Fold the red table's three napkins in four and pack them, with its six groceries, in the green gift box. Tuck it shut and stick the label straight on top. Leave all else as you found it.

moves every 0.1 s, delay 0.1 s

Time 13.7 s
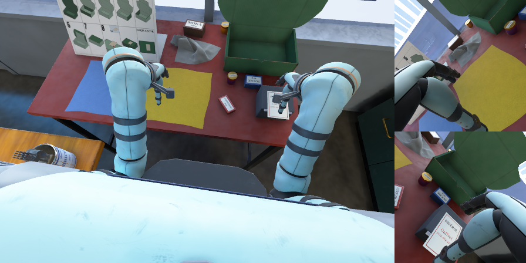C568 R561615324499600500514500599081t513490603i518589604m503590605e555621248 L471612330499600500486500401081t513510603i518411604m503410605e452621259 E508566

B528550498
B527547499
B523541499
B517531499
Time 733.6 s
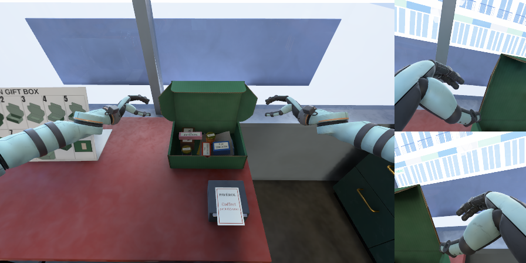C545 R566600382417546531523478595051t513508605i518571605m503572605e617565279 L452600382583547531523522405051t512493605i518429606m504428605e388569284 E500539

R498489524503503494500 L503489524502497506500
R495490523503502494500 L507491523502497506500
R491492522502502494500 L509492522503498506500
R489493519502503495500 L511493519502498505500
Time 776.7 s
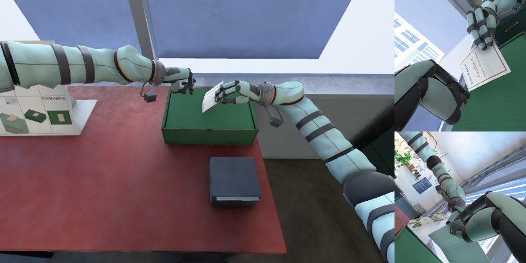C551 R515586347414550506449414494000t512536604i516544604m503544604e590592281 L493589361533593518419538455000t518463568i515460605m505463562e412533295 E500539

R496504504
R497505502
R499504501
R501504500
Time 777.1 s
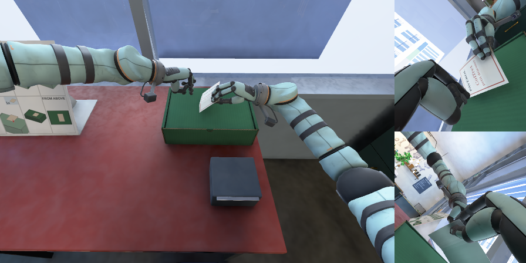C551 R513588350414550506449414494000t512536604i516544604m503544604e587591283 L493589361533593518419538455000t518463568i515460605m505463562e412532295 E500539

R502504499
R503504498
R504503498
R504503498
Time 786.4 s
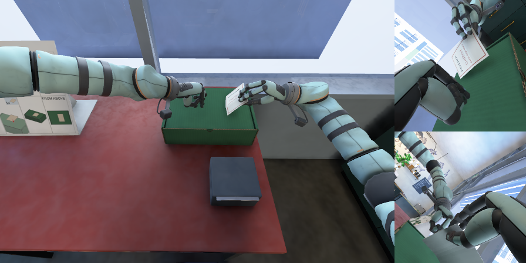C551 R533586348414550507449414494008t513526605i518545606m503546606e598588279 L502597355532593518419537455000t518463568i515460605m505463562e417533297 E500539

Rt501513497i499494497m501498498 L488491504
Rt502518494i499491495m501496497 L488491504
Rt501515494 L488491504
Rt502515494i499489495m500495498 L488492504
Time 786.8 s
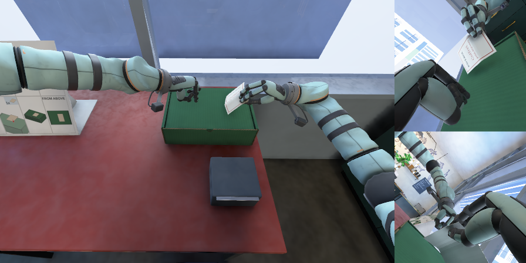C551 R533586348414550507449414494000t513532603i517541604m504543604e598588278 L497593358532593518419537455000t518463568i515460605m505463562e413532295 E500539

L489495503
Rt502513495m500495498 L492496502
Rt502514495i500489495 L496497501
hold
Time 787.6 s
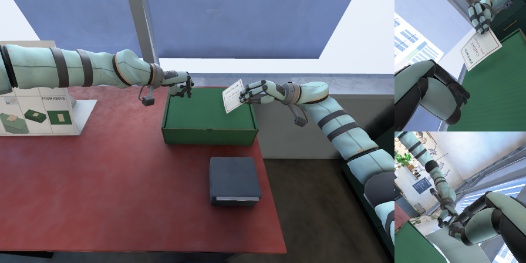C551 R533586348414550507449414494000t513533603i517540604m504542604e598588278 L492591360532593518419537455000t518463568i515460605m505463562e410533294 E500539

R488495500500500496500
R486494500499500494500
R485494500500500493500
R484496500500500494500
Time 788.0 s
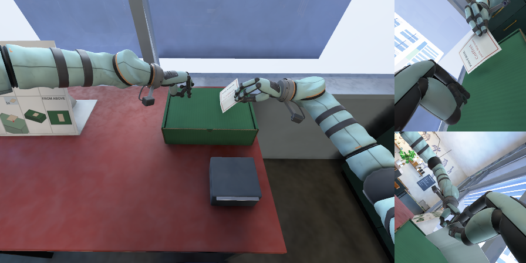C551 R529585349417556506444418495000t513533603i517540604m504542604e597586280 L492591360532593518419537455000t518463568i515460605m505463562e410533294 E500539

R484496500500500494500
R484497500500500493500
R484497500500500494500
R484498500500500494500
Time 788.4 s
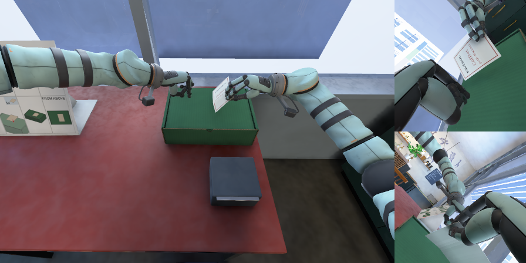C551 R522584349423564506436424495000t513533603i517540604m504542604e596583283 L492591360532593518419537455000t518463568i515460605m505463562e410533294 E500539

R484499499500500493500e491496508
R485500499500500493500
R488499500500500495500
R491499499500500496500
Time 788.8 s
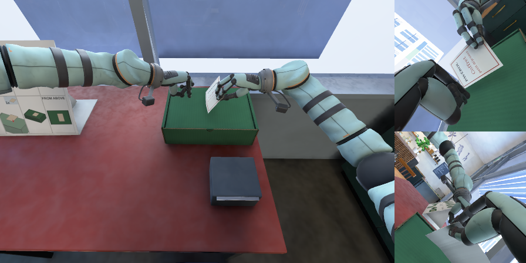C551 R515585350430571505429430495000t513533603i517540604m504542604e593581286 L492591360532593518419537455000t518463568i515460605m505463562e411533294 E500539

R495499498
hold
hold
R498499499500502500500
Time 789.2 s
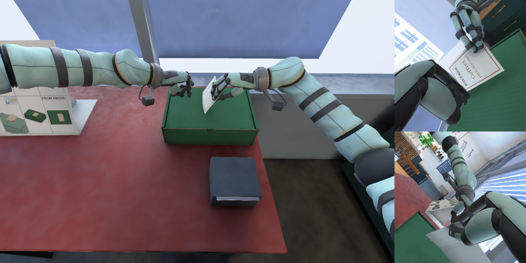C551 R513585350433574505426433495000t513533603i517540604m504542604e592580287 L492591360532593518419537455000t518463568i515460605m505463562e411533294 E500539

R496499499500503500500
R494500499500505500500
R493501499500506500500
R494502498499506500500
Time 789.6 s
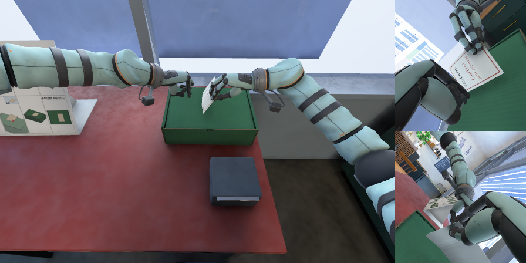C551 R512585350433574508426433499000t513533603i517540604m504542604e592581286 L492591360532593518419537455000t518463568i515460605m505463562e411533294 E500539

R496502498499506500500
R499502498500505500500
R500502498500503500500
R501503498
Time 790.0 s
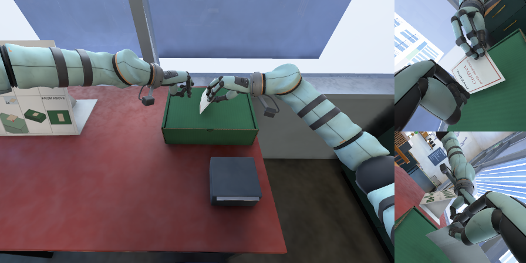C551 R510587350434574513426433506000t513533603i517540604m504542604e594583284 L492591360532593518419537455000t518463568i515460605m505463562e411533294 E500539

R503504499
R504504499
R504503499
R504503498
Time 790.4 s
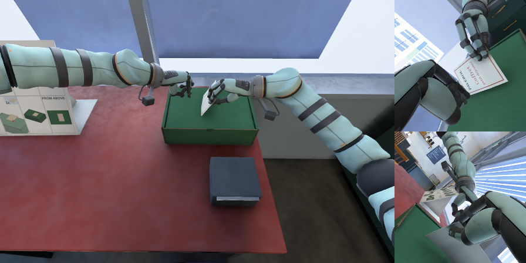C551 R511589350434574514426433506000t513533603i517540604m504542604e594584283 L492591360532593518419537455000t518463568i515460605m505463562e411533294 E500539

R504502498
R504501499
R504501499
R504502498
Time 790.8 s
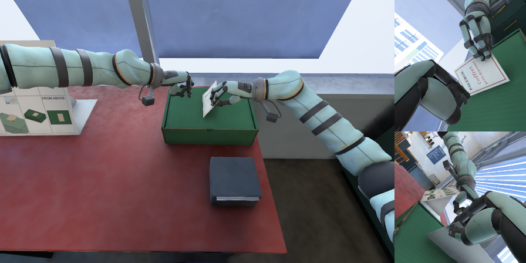C551 R513590350434574514426433506000t513533603i517540604m504542604e595585283 L492591360532593518419537455000t518463568i515460605m505463562e410533294 E500539

R504502498
R504502499
R504502499
R504502499
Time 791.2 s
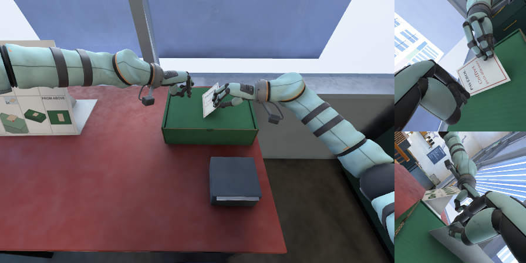C551 R515592350434574514426433506000t513533603i517540604m504542604e596585282 L492591360532593518419537455000t518463568i515460605m505463562e410533294 E500539

R503502499
R503502499
R502502498
R502503498
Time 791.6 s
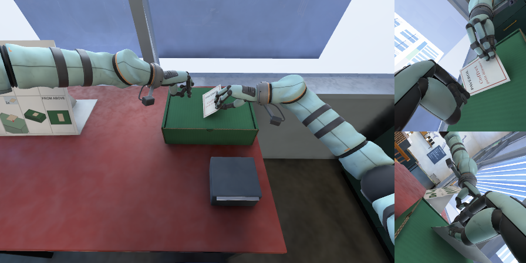C551 R516594350434574514426433506000t513533603i517540604m504542604e596586281 L492591360532593518419537455000t518463568i515460605m505463562e410533294 E500539

R502503499
R502503499
R501503499
R501503499
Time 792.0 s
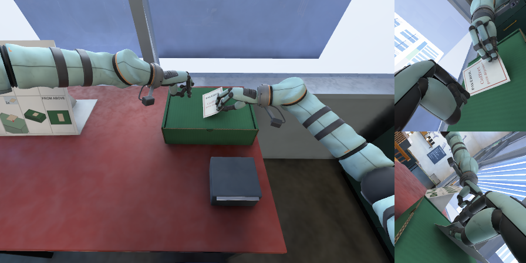C551 R517596350434574513426433506000t513533603i517540604m504542604e596587280 L492591360532593518419537455000t518463568i515460605m505463562e410533294 E500539

hold
R500500498
hold
hold
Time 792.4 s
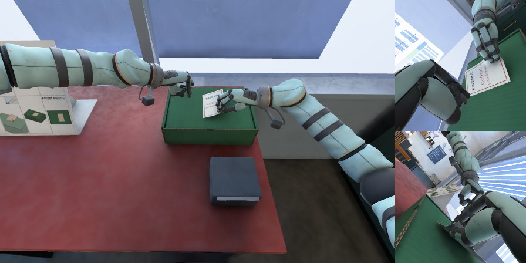C551 R518597350434574513426433506000t513533603i517540604m504542604e596587280 L492591360532593518419537455000t518463568i515460605m505463562e410533294 E500539

hold
R500498499500501500500 L502499500
R501499499 L505500502
R502500499 L509501504
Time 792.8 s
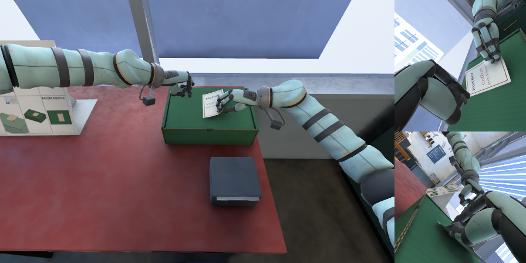C551 R518597350434574514426433507000t513533603i517540604m504542604e597587280 L493591360532593518419537455000t518463568i515460605m505463562e411533294 E500539

R503500499 L511502506
R503500499500501500500 L512503506
R502500498 L511503505
R501500498 L511503504
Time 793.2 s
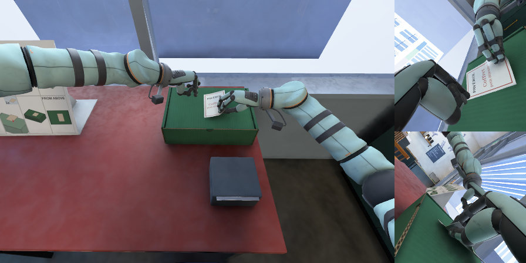C551 R519598350434574515426433508000t513533603i517540604m504542604e597588279 L497593363532593518419537455000t518463568i515460605m505463562e416535297 E500539

L512503503
L512504502
L511504502
L511505501
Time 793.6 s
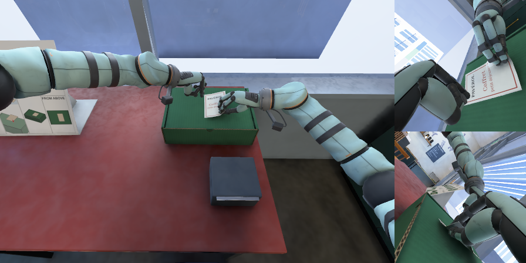C551 R519599350434574515426433508000t513533603i517540604m504542604e597588279 L503595365532593518419537455000t518463568i515460605m505463562e421537299 E500539

L511505501
L509505500
L506503500
L503501499
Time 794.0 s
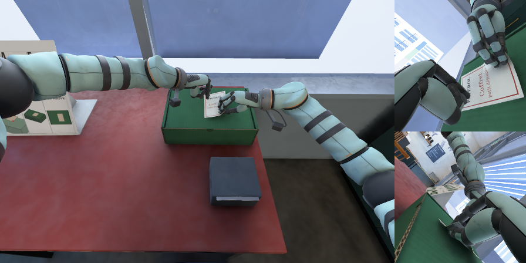C551 R519599350434574515426433508000t513533603i517540604m504542604e597588279 L507598366532593518419537455000t518463568i515460605m505463562e425540300 E500539

hold
hold
hold
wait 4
R499498499 L500500499
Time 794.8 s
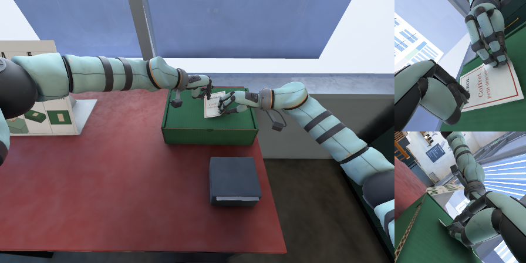C551 R519599350434574515426433508000t513533603i517540604m504542604e597588279 L508598366532593518419537455000t518463568i515460605m505463562e426540300 E500539

L500503499
L500505499
L500506500
L500505499
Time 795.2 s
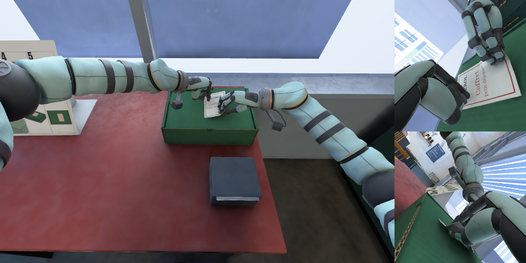C551 R519599350434574515426433508000t513533603i517540604m504542604e597588279 L508600367532593518419537455000t518463568i515460605m505463562e427542301 E500539

L500504499
L500503499
L499504499
L499504499
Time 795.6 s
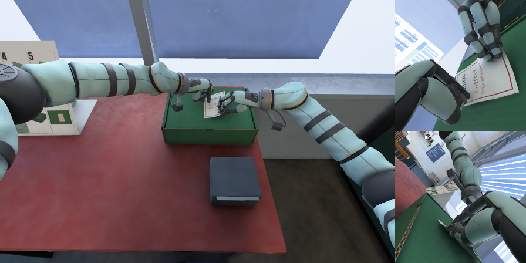C551 R519599350434574515426433508000t512533603i517540604m504542604e597588279 L508602367533593518419537455000t518463568i515460605m505463562e427544301 E500539

hold
hold
L500502499
L500500499i500501500
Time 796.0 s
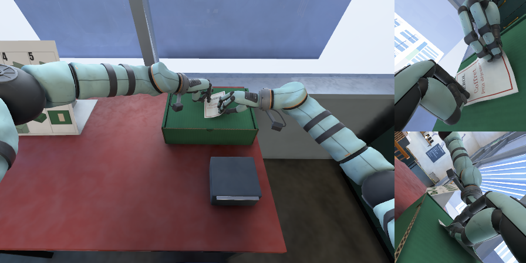C551 R519599350434574515426433508000t512533603i517540604m504542604e597588280 L508602367533593518419538455000t518463568i514459605m505463562e427544301 E500539

L500497498
L499494497
L499493495
L500494492
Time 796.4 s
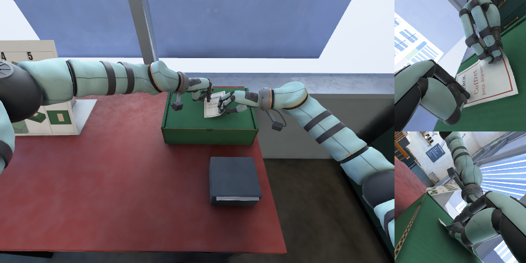C551 R519599350434574514426433508000t513533603i517540604m504542604e597588279 L508601366532593518419537455000t518463568i515460604m505463562e427543301 E500539

L500495485
L500496478
L501497477
L501499480
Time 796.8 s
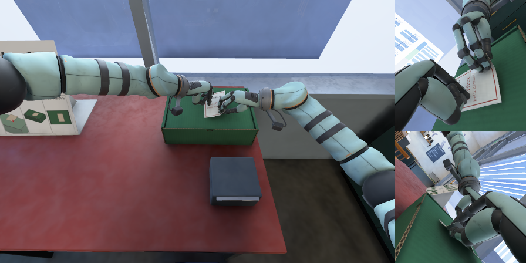C551 R519598350434574515426433508000t513533603i517540604m504542604e597588279 L508600360532593518419537455000t518463568i515460604m505463562e424538300 E500539

L500501485
L501502491
L500504495
L500504497
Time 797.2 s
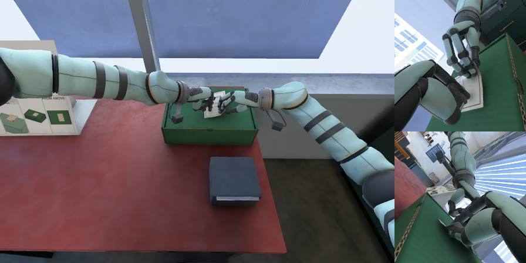C551 R519599350434574515426433508000t513533603i517540604m504542604e597588279 L509601355532593518419537455000t518463568i515460604m505463562e423535299 E500539

L500503498
L499502499
L499502499
L500503499
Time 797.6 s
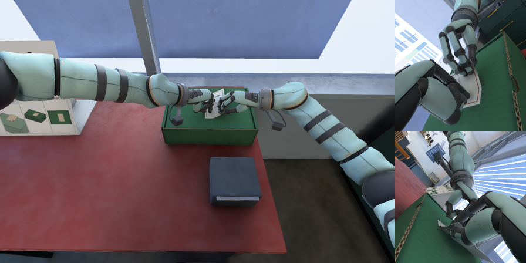C551 R519599350434574515426433508000t513533603i517540604m504542604e597588279 L509602354533593518419537455000t518463568i514460605m505463562e423536299 E500539

hold
hold
Rt501507498i500494498m500498499
R499498500t499500500i500499500m500499500
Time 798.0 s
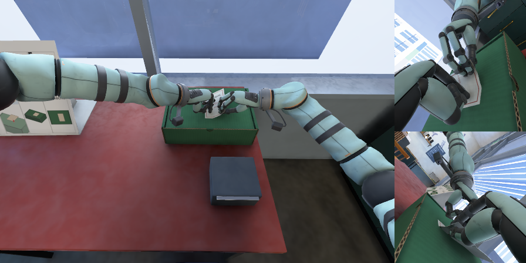C551 R519599350434574515426433508000t513533603i517540604m504542604e597588280 L509602355533593518419538455000t518463568i514460605m505463562e423536300 E500539

R498498500t500499500i500501500m500501500
R498498499t500499500i500502500m500502500
R498498499t500498500i500504500m500503500
R498498500t500497500m500503500
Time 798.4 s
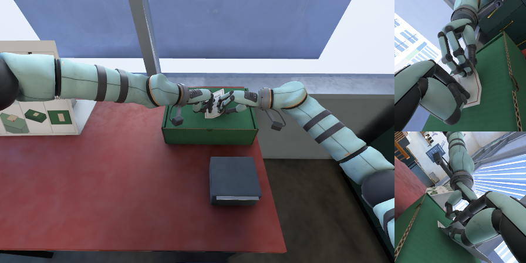C551 R519598350434574515426433508000t512531604i517541605m504543604e597588280 L509602355533593518419538455000t518463568i514460605m505463562e423537300 E500539

R500497500t501494500i500509500m500507500
R502498499t500493500i500508500m500507500
R504498499t500493501i501507501m500506501
R505498499t501495501i501504501
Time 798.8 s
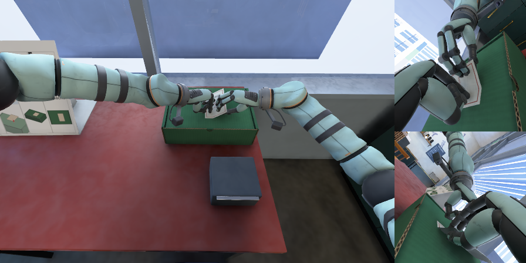C551 R519598350434574515426433508010t512526604i517548605m504549604e597588280 L509602355533593518419538455000t518463568i514460605m505463562e423536300 E500539

R507498499
R508497499t501498500
R507497499i500501500
R506498499t500503500
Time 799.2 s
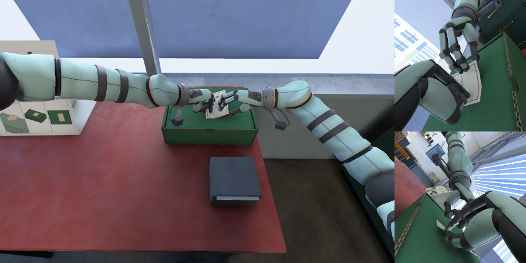C551 R522598350434574515426433508019t513521605i518552605m504552605e598587279 L509602355533593518419538455000t518463568i514458605m505463562e423536300 E500539

R506499499t500505500 L499503499i500503499
R507498499
R507497499
R507496499 Li501504499
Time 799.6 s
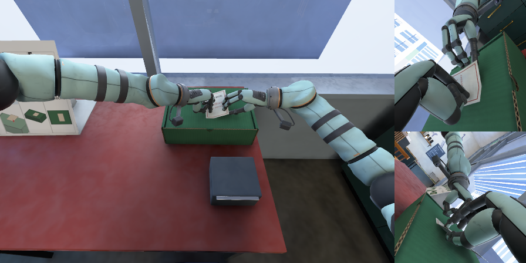C551 R524597350434574515426433508015t513525605i518553605m504552605e600587278 L509602355533593518419538455000t518463568i514458605m505463562e423537300 E500539

R508495499
R509494498
R508494498
R505495499 Li500504498
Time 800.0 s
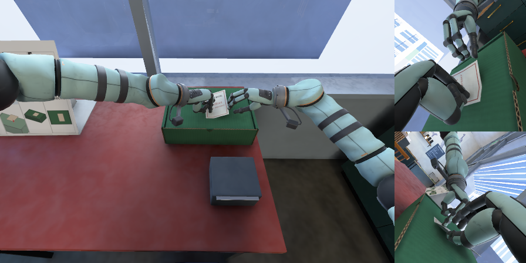C551 R529596350434574515426433508014t513526605i518553605m504552605e602586277 L509602355533593518419538455000t518463568i515459605m505463562e423537300 E500539

R502497499 Li500505498
hold
hold
hold
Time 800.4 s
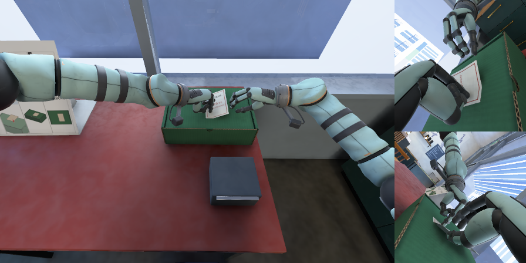C551 R530595349434574515426433508014t513526605i518553605m504552605e603585277 L509602355533593518419538455000t518463568i514459605m505463562e423537300 E500539

hold
R499499500
Li501506498
hold
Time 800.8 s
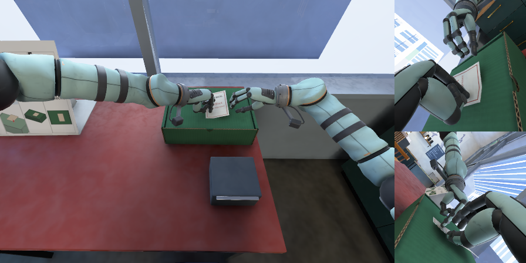C551 R530595350434574515426433508014t513526605i518553605m504552605e603585277 L509602355533593518419538455000t518463568i514459605m505463562e423537300 E500539

hold
hold
hold
hold
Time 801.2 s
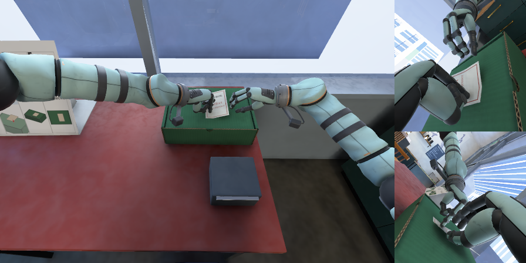C551 R530595350434574515426433508014t513526605i518553605m504552605e602585277 L509602355533593518419538455000t518463568i514459605m505463562e423537300 E500539

hold
hold
hold
hold
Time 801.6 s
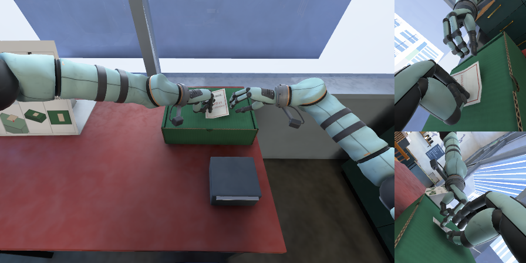C551 R530595350434574515426433508014t513526605i518553605m504552605e603585277 L509602355533593518419538455000t518463568i514459605m505463562e423537300 E500539

hold
hold
hold
hold
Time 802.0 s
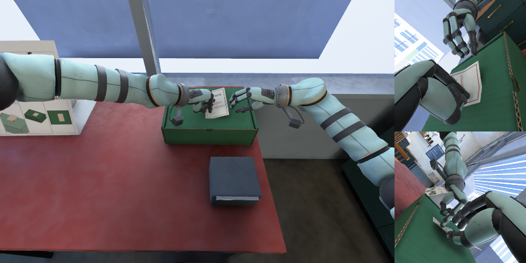C551 R530595350434574515426433508014t513526605i518553605m504552605e603585277 L509602355533593518419538455000t518463568i514460605m505463562e423537300 E500539

hold
hold
hold
hold
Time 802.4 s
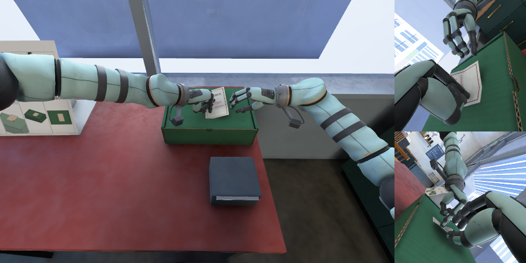C551 R530595350434574515426433508014t513526605i518553605m504552605e603585277 L509602355533593518419538455000t518463568i514460605m505463562e423537300 E500539

hold
hold
hold
R503495499t500497500i500503500m500504500 L499497500
